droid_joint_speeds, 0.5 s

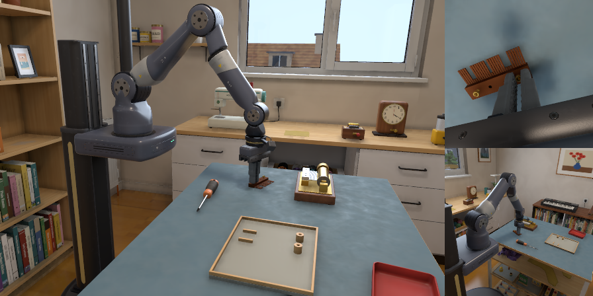R joints 2 58 85 1 37 -158, 534 -12 26, 0 1 -100, -42 -91 -1, 9. Torso joints 580. Base. Camera 779 -1085 422, -31 92 -26, 95 32 2

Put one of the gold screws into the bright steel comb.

[0.00, -0.05, 0.01, 0.00, 0.04, 0.00, 1.00, 0.000, 0.000, 0.000, 0.000]
